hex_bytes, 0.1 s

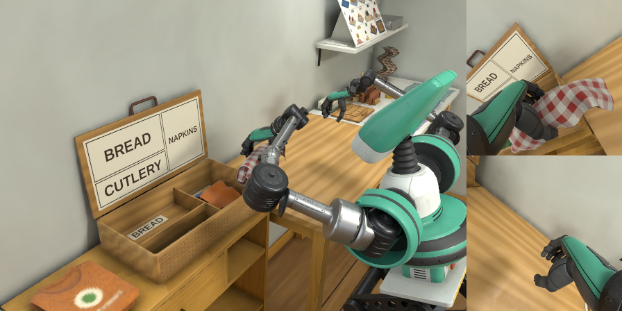R 404 711 1693, -7 100 6, -81 -9 58, 41, tips 15 19 124, 21 75 125, 4 75 125, -12 75 122, -28 77 109. L 85 695 1322, -12 99 8, 82 15 -56, 62, tips 15 -2 124, 21 -80 125, 4 -78 126, -13 -75 122, -28 -90 109. Base. Camera 1712, 0 46 89, 100 0 0

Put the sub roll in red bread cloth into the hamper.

80080080080080080092B80080080080080080080080080080080080080080080073278B80C7F880D80E803800800800800800800800800800800800800800800800800800800
